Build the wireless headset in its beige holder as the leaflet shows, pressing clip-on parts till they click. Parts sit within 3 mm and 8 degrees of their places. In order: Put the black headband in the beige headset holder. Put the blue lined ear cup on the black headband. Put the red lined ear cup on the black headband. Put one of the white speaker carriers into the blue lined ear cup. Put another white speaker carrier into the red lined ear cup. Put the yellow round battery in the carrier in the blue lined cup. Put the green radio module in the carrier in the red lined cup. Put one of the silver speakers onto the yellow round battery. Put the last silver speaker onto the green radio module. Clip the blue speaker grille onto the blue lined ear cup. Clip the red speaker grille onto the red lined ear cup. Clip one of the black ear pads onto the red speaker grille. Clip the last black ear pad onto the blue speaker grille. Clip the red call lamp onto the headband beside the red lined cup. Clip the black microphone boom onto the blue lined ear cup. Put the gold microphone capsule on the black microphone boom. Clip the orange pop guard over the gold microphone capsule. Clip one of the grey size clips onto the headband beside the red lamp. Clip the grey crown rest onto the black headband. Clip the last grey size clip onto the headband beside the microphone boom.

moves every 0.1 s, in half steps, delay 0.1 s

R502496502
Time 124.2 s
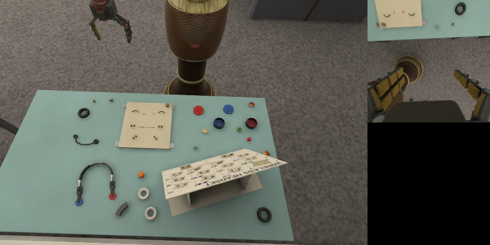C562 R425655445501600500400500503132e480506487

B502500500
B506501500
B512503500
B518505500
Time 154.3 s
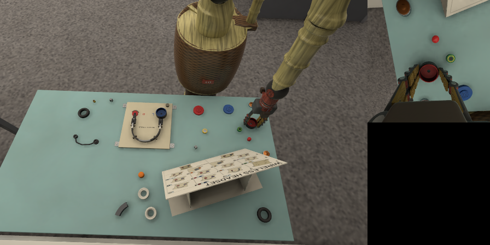C562 R597713368499600501400499503055e589540379

R486434503
R469434506
R436448506
R404466507500500500500
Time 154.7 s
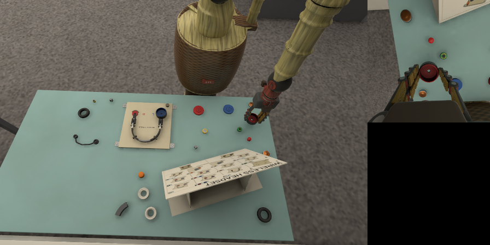C562 R593701368500600500400500503055e584529384

R384484511
R378492510
R378498512
R378498512
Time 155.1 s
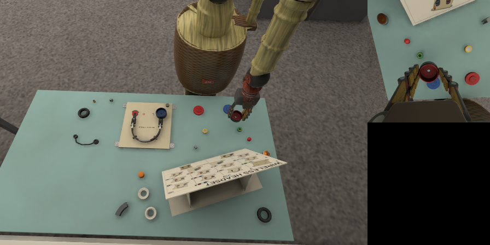C562 R570698370500600500400500502055e568524382

R380496510
R379494508
R377494508
R377494508
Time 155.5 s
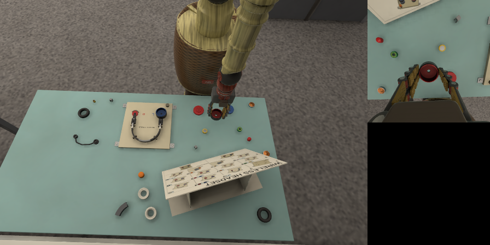C562 R546698372501600501400501502055e547524378

R377494506500498502500
R377494506
R377494506
R375494507
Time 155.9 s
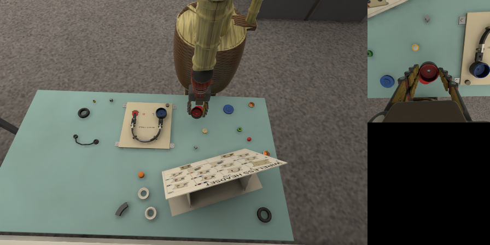C562 R522698374501600500400501501055e525524381

R376494509
R377494508
R394494507
R411492502
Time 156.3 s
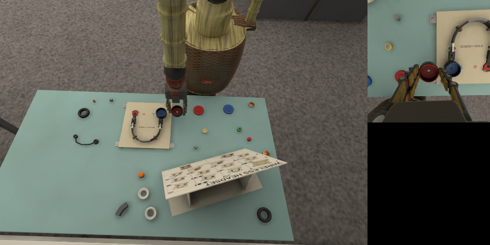C562 R498698376501600500400501502055e503524383

R421492500
R417494503
R408496507
R396494507
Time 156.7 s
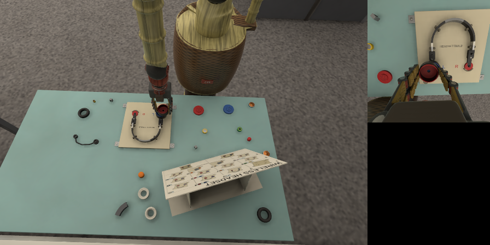C562 R481698377500600501400500502055e489524386

R385492507
R381496506
R384506511
R400518510
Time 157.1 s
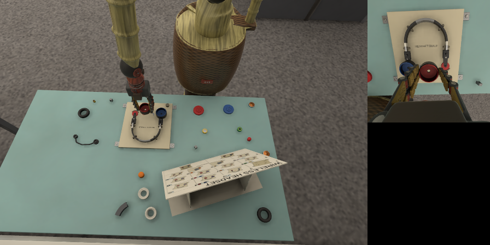C562 R457698378501600500400501502055e476526395

R430532509
R463534507
R486522503
R498508502
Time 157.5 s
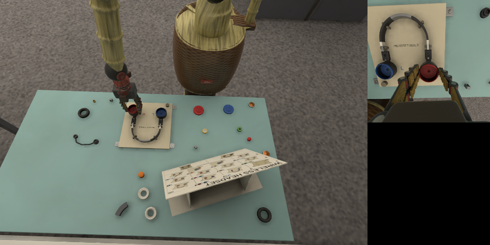C562 R444704379501600501400501502055e467533398

hold
hold
hold
hold
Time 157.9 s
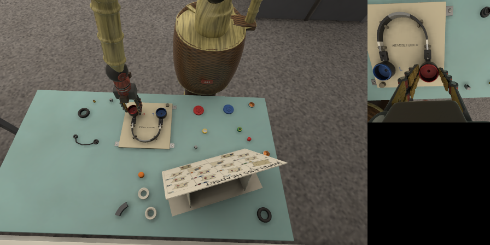C562 R444705379500600501400500502055e466534397

hold
hold
R504494501
hold
R502496502
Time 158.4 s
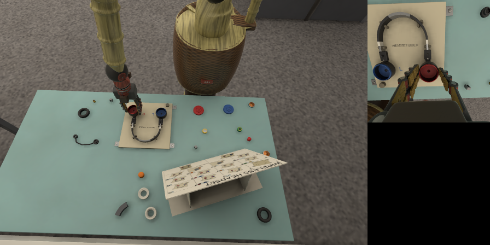C562 R445705379500600501400500502055e466534397

hold
hold
R502506502
R504514501
R504516501
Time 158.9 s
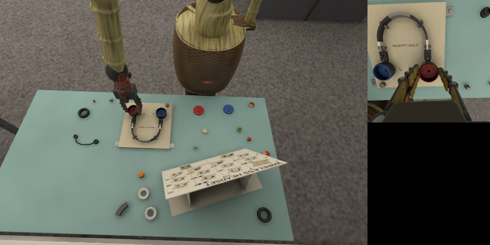C562 R444706379500600501400500502055e466535397

R502508502
R503504504
R503506504
R502508502
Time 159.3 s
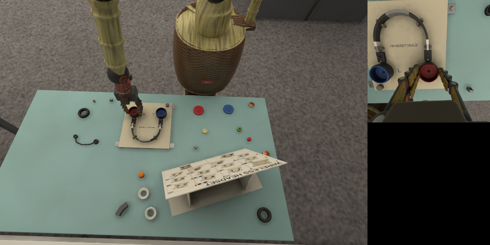C562 R445709379500600501400500502055e465537396

R502510502
R502512502
R502516502
R502518502
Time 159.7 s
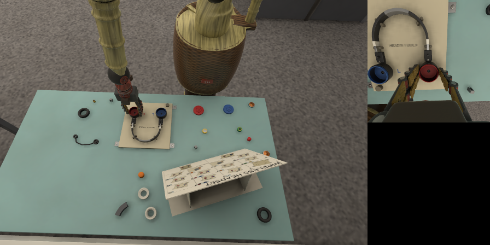C562 R445709379500600501400500502055e464538396

hold
R502504502
R502496502
R502492502
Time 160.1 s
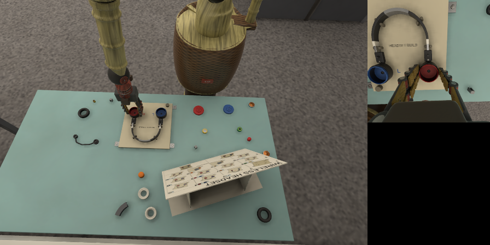C562 R445710379500600501400500502055e464539395

hold
hold
hold
hold
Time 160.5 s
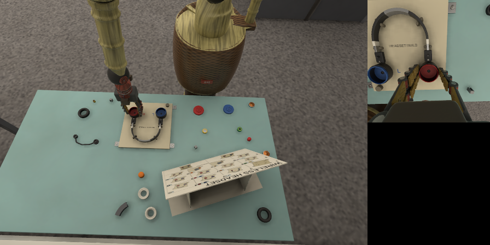C562 R445709379500600501400500502055e465538396

hold
R502498502
R502500502500500500510
R502500502
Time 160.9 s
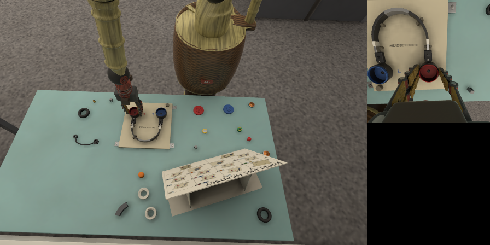C562 R445709379500600501400500502055e465538396

hold
hold
hold
hold
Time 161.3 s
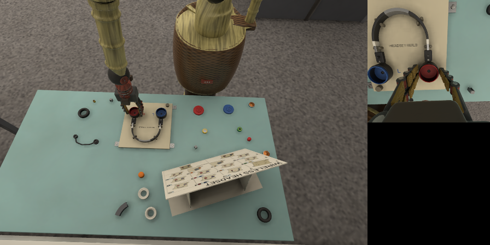C562 R445710379500600501400500502064e465538396

R500492502
R500470502
R504446497500500500495
R510444476
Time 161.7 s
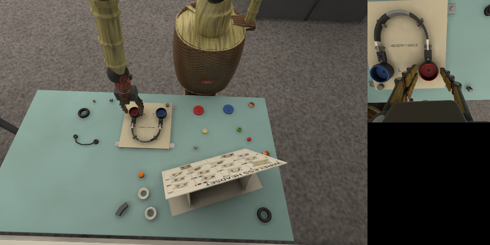C562 R445706379500600501400500502066e465537396

R517458448
R523478416
R526488396
R530496389
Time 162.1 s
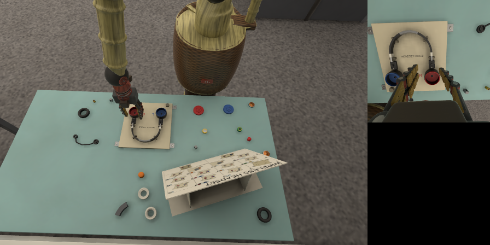C562 R448699367500600501400500502061e473531393

R530496389
R531496391
R529494391
R530496389
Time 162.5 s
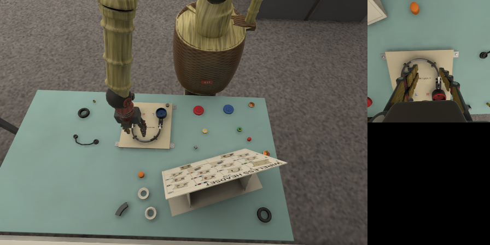C562 R454699344500600502400500502061e481535382

R530496387
R530496389
R529496391
R529496391
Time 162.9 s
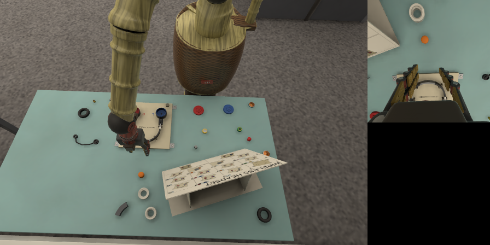C562 R460699320500600502400500502061e489541372

R531496391
R530494389
R531494391
R531496391
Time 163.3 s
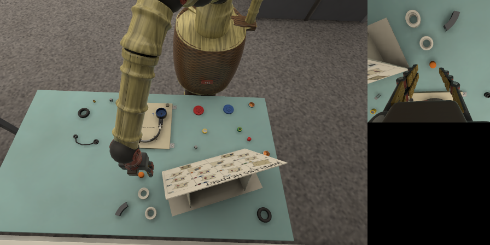C562 R466699297500600502400500502061e495551363

R531496391
R531496391496502501500
R532498395
R529508403
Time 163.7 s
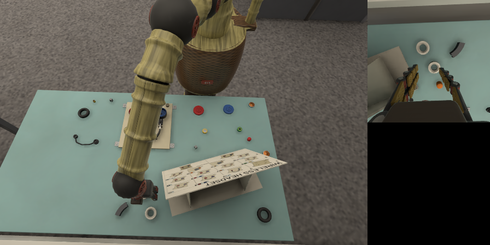C562 R472699274500600502400500502061e500565355

R526522420
R517540450
R508548478
R504532497
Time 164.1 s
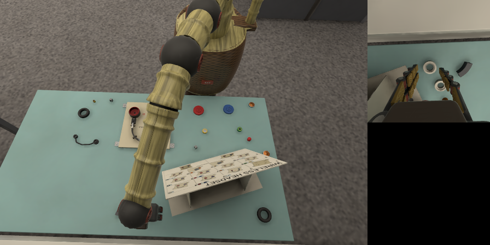C562 R476706259500600502400500502061e505587350

R503510504
hold
hold
hold
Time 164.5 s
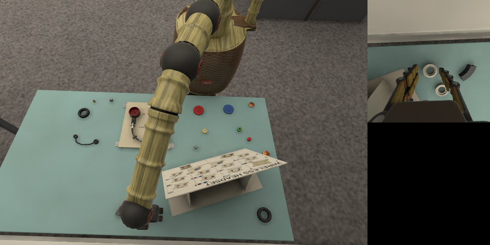C562 R476709259500600501400500502061e505592349

hold
hold
hold
R503494506
hold
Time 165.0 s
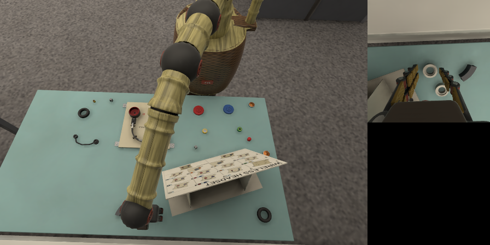C562 R476709259500600501400500502061e505592349

hold
R503496506
R499506508
R496524513
R495532515
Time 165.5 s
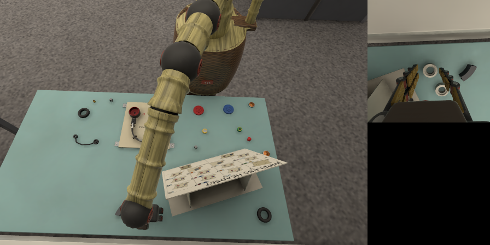C562 R476709259500600500400500502061e505591349

hold
hold
hold
R503496506500500500460
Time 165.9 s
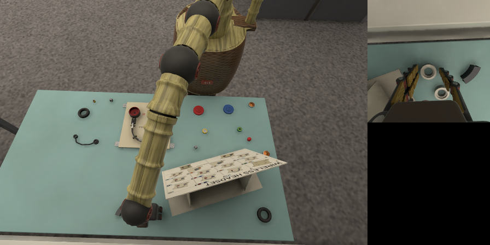C562 R475714260500600501400500502061e504594349

R503496506500500500460
R503496506500500500460
hold
R503496504500500500460
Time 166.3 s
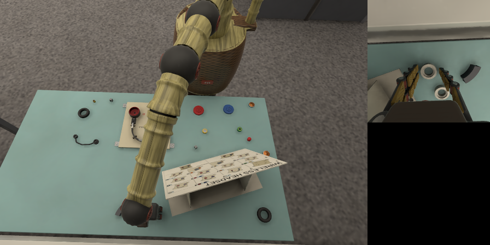C562 R475714261500600501400500502057e504594349

R503494504500500500460
R503496504500500500490
R503496506500500500490
R503484506500500500490
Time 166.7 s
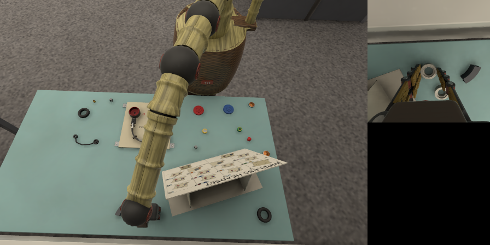C562 R475714260500600501400500502046e504595349

R503458506
R499434506
R496420511
R485430527
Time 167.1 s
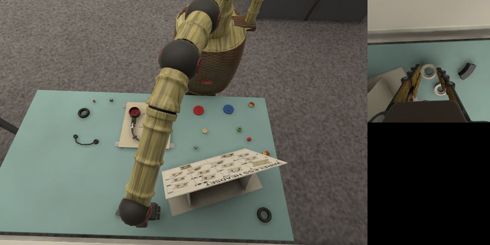C562 R475708260500600500400500502046e504588350

R466446549
R455470575
R458484595
R473494609
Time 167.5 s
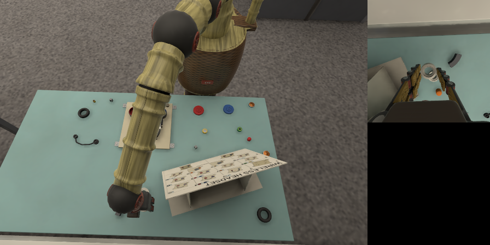C562 R469697269500600500400500503046e500571354

R490496614
R505496617
R513496618
R517496617
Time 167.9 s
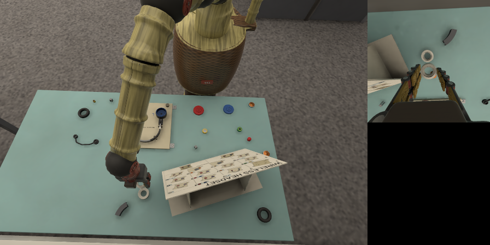C562 R465697292500600500400500503045e496553362

R521498616
R521498614
R523498614
R523496616
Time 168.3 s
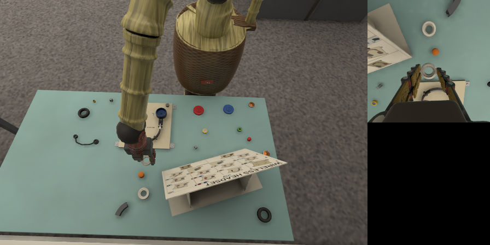C562 R468697315500600500400500502045e495540370

R523496616
R521498616
R521498616502498500500
R521498616
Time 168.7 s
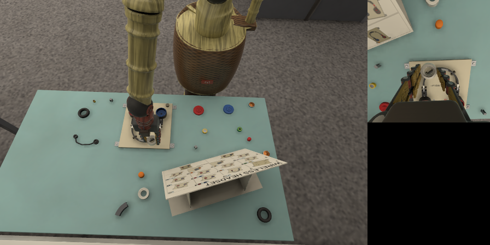C562 R473697339500600500400500503045e494531377

R523498614
R523500616
R523502616
R521506602
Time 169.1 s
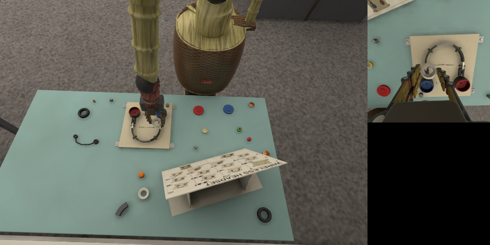C562 R477697362500600500400500502045e491526385

R514516579
R511518547
R506514519
R503506506
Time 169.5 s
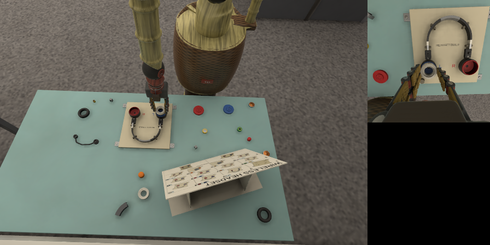C562 R480700379500600500400500502045e487527389

hold
hold
hold
hold
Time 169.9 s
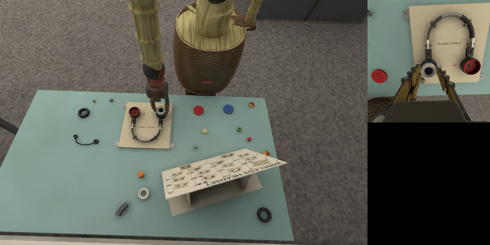C562 R480701379501600501400501502045e487527389

hold
R502496500
R502496500
hold
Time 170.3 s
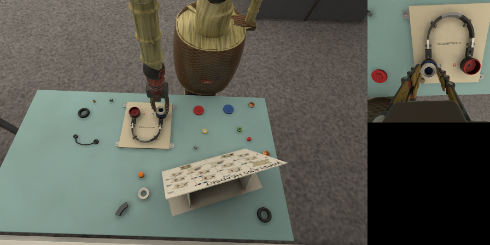C562 R480701379501600501400501502045e487527389

hold
R500502502
R500508502
R500510502
R500506500
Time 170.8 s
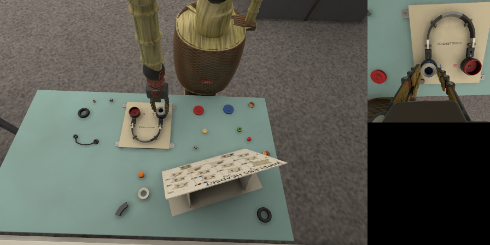C562 R480702379501600501400501502045e486528388

hold
R500498502
hold
R502498500
R504498499
R505498503
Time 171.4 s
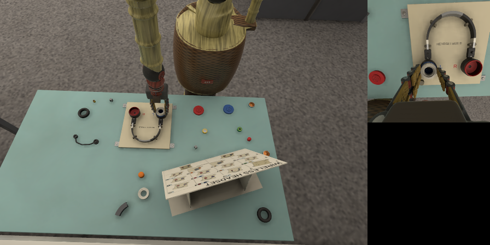C562 R479703379501600501400500502045e486530387

hold
R501496506
R500498502
R500500500
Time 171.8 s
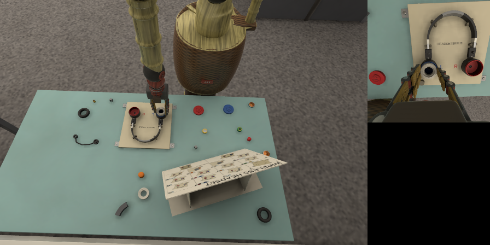C562 R480703379500600501400500502045e486530387

R502502500
hold
hold
hold
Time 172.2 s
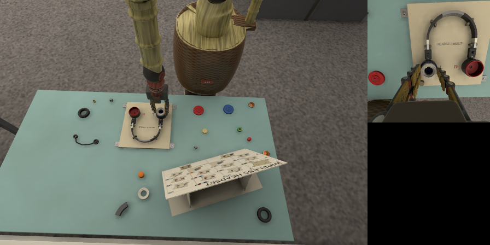C562 R480704379501600501400501502045e485530387

hold
hold
R502498502500500500511
hold
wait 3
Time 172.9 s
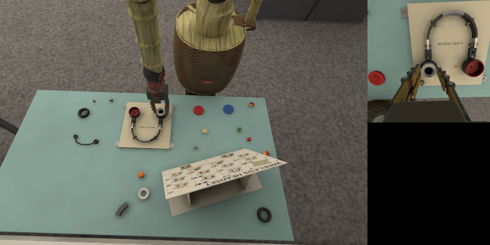C562 R480704379501600501400501502048e485531387

hold
hold
hold
R495482485500500500504
R487468464
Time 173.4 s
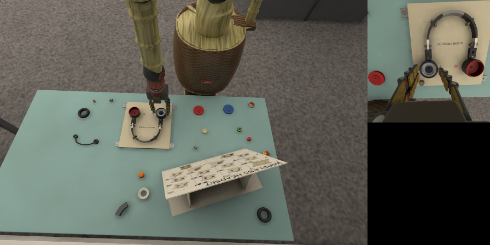C562 R480704379501600501400501502057e485530387

R478466433
R472478412
R465488399
R465494397
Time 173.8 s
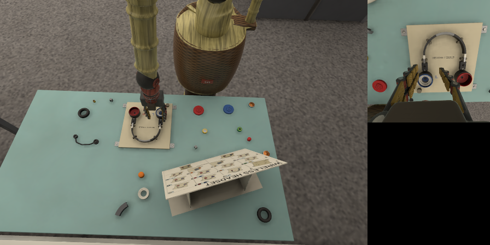C562 R475699364501600501400501502061e489528386

R465496399
R466496401
R466494401
R465494399
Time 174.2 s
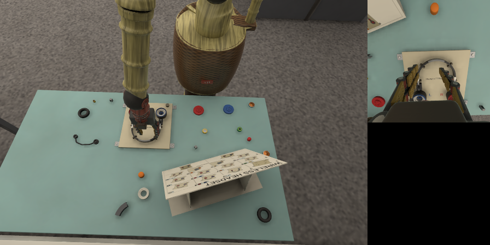C562 R467699343501600502400501502061e490533380

R467494398
R469496398
R473496397
R479496396
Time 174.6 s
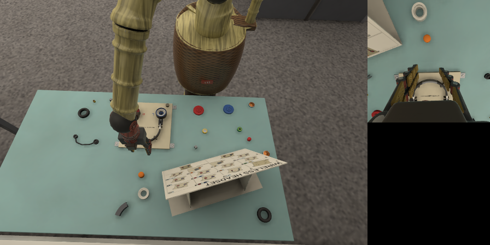C562 R460699321501600502400501502061e490541373

R489494394498502502500
R499494394
R518496397
R533500401
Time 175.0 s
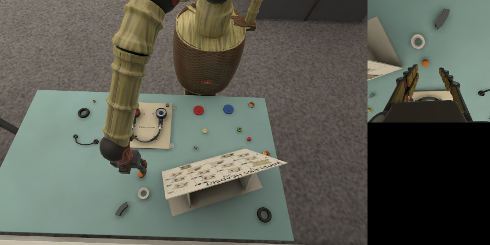C562 R458699299500600502400500503061e491552365

R540508409
R541520423
R529534450
R516542475
